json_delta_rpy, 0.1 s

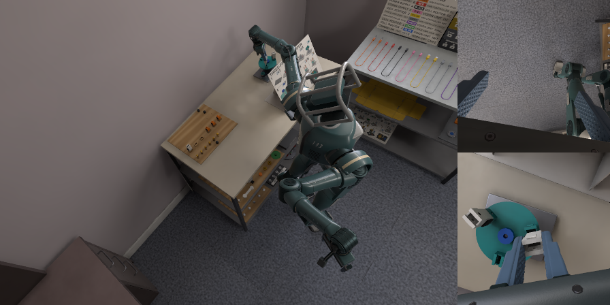R -52 -777 186, -21 15 -97, 55 83 1, 22. L 314 475 379, 0 0 -100, 0 -100 0, 110. Base. Camera 601 585 1548, -9 -51 -85, -90 41 -15

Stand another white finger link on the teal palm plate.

{"right": {"position": {"x": -1.2, "y": -1.0, "z": -1.7}, "grip": 0.11}}
